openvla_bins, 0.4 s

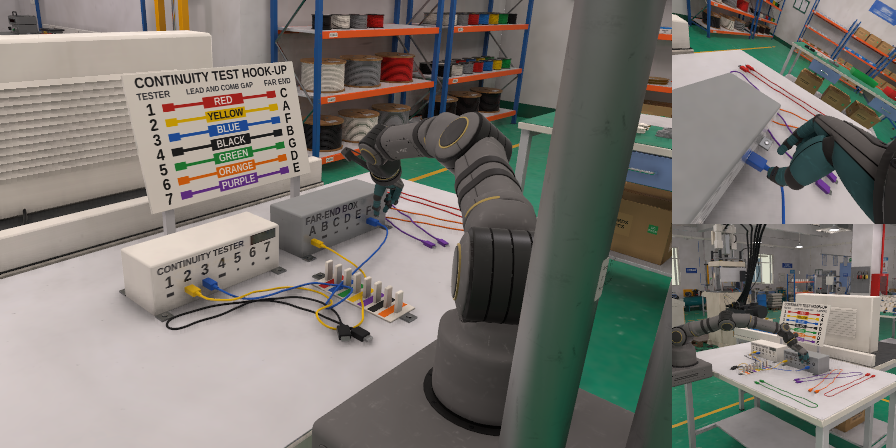R 102 -32 1324, -26 81 53, 70 -22 67, 11, tips 10 23 104, 13 56 105, 5 37 57. Base. Camera 525, 3 -93 -37

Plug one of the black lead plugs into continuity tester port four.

121 138 59 130 186 153 34 129 128 128 128 128 128 128 127 130 128 128 128
